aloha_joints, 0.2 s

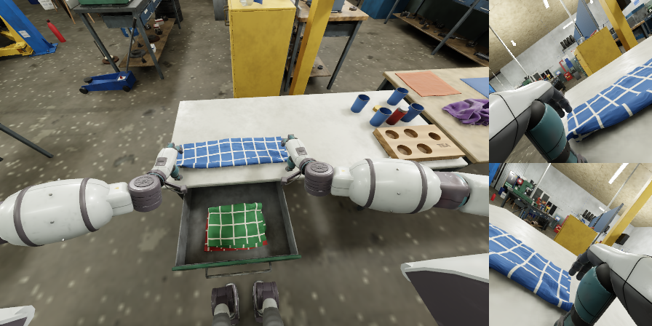R joints 68 66 -87 130 -17 -64 96, 596 -236 847, 44 -1 -90, 90 0 44, 91, tips 21 -3 152, 30 108 155, 6 108 154. L joints 76 67 -97 130 -17 -64 100, 598 243 846, 45 0 -90, -90 0 -45, 91, tips 22 3 152, 30 -108 155, 6 -108 155. Torso joints 490. Base. Camera 179 -6 1443, 55 -5 -83, -9 -100 0
[1.329, 1.170, -1.696, 2.261, -0.301, -1.120, 1.750, 0.76, 0.022, 0.003, 0.152, 0.030, -0.108, 0.155, 0.006, -0.108, 0.155, 1.180, 1.157, -1.526, 2.266, -0.291, -1.125, 1.677, 0.76, 0.021, -0.003, 0.152, 0.030, 0.108, 0.155, 0.006, 0.108, 0.154, 0.490, 0.000, 0.000, 0.000]

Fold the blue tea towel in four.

[1.327, 1.171, -1.697, 2.264, -0.301, -1.124, 1.748, 0.77, 0.021, 0.002, 0.151, 0.030, -0.108, 0.155, 0.006, -0.108, 0.155, 1.180, 1.159, -1.524, 2.271, -0.284, -1.127, 1.674, 0.76, 0.021, -0.001, 0.152, 0.030, 0.108, 0.155, 0.005, 0.108, 0.154, 0.490, 0.000, 0.000, 0.000]
